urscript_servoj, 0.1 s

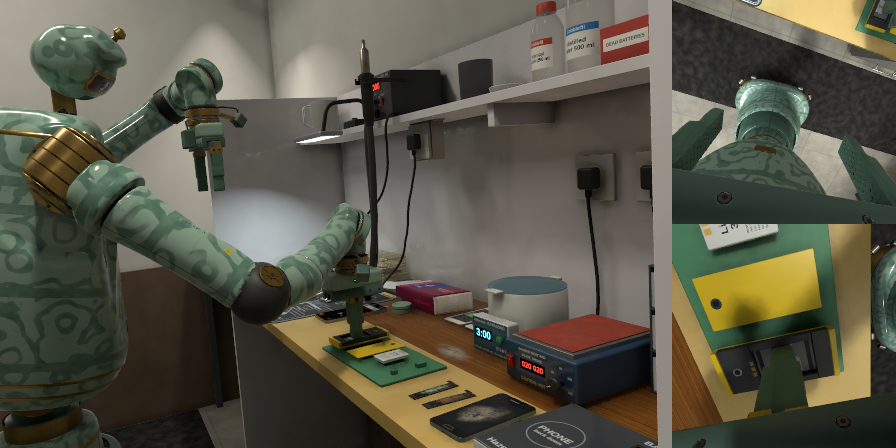R joints 55 23 -40 84 94 -136 -1, 550 -202 785, 0 0 -100, -100 5 0, 0. L joints 134 13 -89 109 -91 106 -118, 347 -6 1093, 0 0 -100, 0 -100 0, 110. Torso joints 251. Camera 49 -1081 1103, 47 88 -10, 87 -48 -8
servoj([0.9579, 0.4013, -0.6929, 1.4747, 1.6428, -2.3663, -0.0235]) # right
rq_move(255) # right
servoj([2.3342, 0.2285, -1.5511, 1.9028, -1.5933, 1.8558, -2.0618]) # left
rq_move(0) # left
set_torso([0.251])

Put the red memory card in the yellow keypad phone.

servoj([0.9503, 0.3957, -0.6902, 1.4643, 1.6202, -2.3488, -0.0436]) # right
